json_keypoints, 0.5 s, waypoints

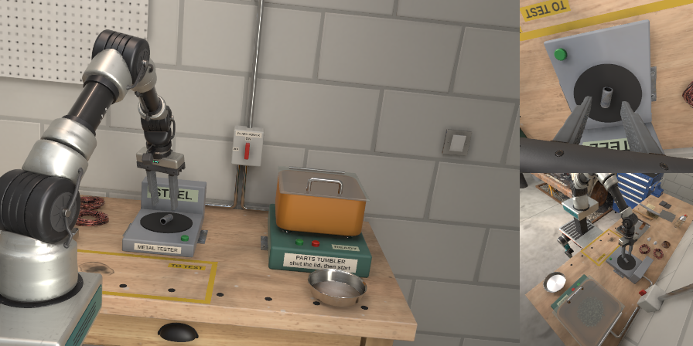R 646 -125 114, 25 -9 -96, 33 95 0, 52. Camera -882 -362 695, 96 -2 -29, 1 -100 10
{"arm": {"points": [616.4, -115.1, 229.5, 634.4, -159.5, 113.7, 658.0, -91.2, 113.7]}}

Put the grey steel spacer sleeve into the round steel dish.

{"arm": {"points": [632.2, -120.2, 177.1, 649.1, -164.8, 61.2, 674.1, -97.0, 61.3]}}
